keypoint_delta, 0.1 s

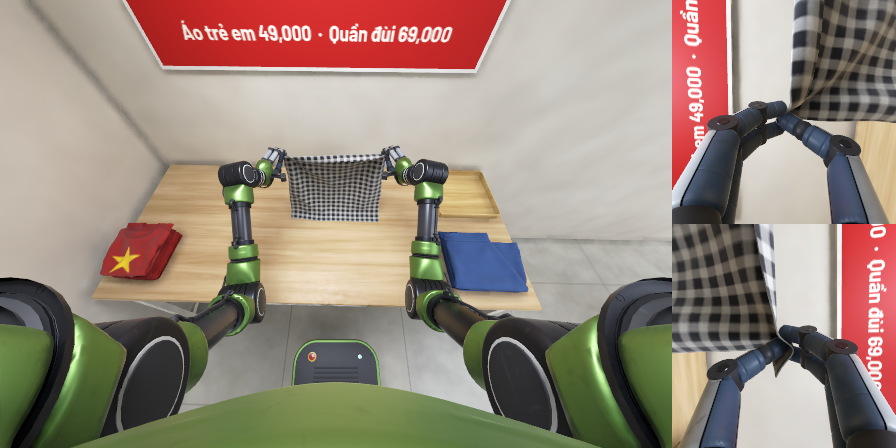R 186 556 661, -37 11 92, -5 -99 10, 0, tips 0 -3 141, 12 4 144, -12 4 143. L -198 552 647, 36 12 93, -5 99 -11, 0, tips 0 3 141, 12 -6 144, -12 -5 144. Base. Head 0 57. Camera 1719, 0 84 54, 100 0 0

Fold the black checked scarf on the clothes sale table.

R503478466498495500498486500t500519488i500483490m500483491 L500475466503491501502491499t500479487i500518491m500517492 B500500500
